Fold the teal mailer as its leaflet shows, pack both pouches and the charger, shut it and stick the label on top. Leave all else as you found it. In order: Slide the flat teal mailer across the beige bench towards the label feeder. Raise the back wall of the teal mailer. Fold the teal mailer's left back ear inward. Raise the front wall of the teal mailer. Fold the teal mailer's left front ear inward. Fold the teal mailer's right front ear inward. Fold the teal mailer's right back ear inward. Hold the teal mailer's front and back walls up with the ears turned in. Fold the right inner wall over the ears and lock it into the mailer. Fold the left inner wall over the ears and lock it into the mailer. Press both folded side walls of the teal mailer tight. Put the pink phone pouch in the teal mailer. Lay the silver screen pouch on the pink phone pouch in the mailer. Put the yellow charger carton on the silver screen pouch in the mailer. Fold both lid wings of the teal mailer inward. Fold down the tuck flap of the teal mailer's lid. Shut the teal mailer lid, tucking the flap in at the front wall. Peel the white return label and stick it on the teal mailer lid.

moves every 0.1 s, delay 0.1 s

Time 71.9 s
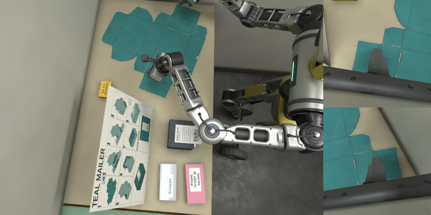C575 R529732447454587519538500593000e612725422 L490732354454587519538500592000e546687278

R474528510504500510500 L475528510504500510500
R469535513505500512500 L470534513505500512500
R472533511505500511500 L472533512505500512500
R483527507503500508500 L484528507503500508500
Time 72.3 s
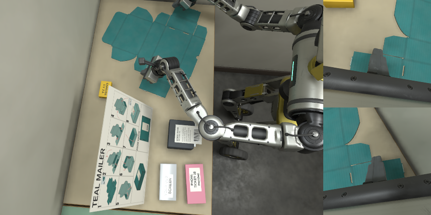C575 R520742451444579523538500592000e614728419 L481742357444579523538500592000e548693282

R494521502 L495521503
R499512500 L499511501
R500504500501500501500 L500503500500500501500e500499500
Le499497499
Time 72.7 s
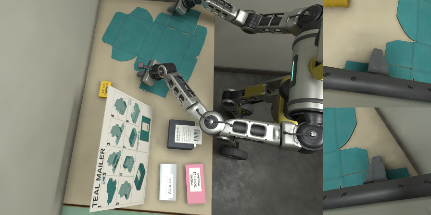C575 R515752453439575525538500592000e615730417 L477752359439575525538500592000e550698287

hold
B499500500
B490500500
B475500500
